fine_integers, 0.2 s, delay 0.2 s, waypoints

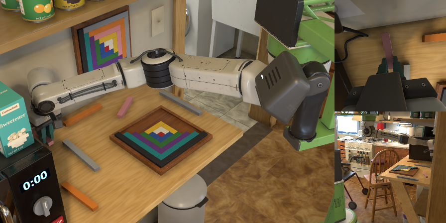R 895 -438 1039, 9 -15 -98, -86 -50 0, 18. Base. Camera 878 679 1921, -27 -75 -60, -94 34 0
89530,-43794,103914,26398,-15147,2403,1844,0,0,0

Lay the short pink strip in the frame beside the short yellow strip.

76864,-41460,108371,26740,-15856,3101,0,-30,2,2
